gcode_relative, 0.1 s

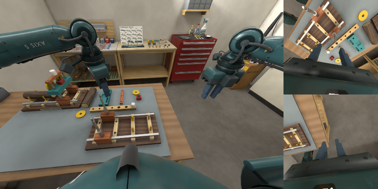R 378 -322 237, 0 0 -100, -2 -100 0, 30. L 440 121 253, 0 -1 -100, 85 52 -1, 58. Base. Camera 112 -8 512, 73 -7 -67, -10 -100 0

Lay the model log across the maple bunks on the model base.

T2 G91 G1 X18.5 Y19.6 Z2.5 A0.1 B0.1 C5.4 S57.6
